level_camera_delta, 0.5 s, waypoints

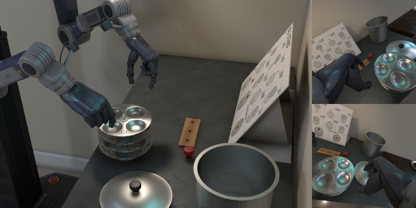R -168 696 973, 13 96 25, 89 0 -46, 34, tips 15 13 124, 15 80 125, 6 43 74, -10 40 66, -22 39 60. L -63 696 1170, -12 96 -24, -89 0 46, 33, tips 15 -14 124, 15 -80 125, 7 -44 74, -10 -40 66, -21 -39 60. Base. Camera 884, -1 55 83, 100 3 0

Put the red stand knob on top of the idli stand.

R500500500500499500499t501500500i501499500m500500499r500500500l500500500 L500500500500499500499t500500500i500500500m500500500r500500500l500500500 B513439522
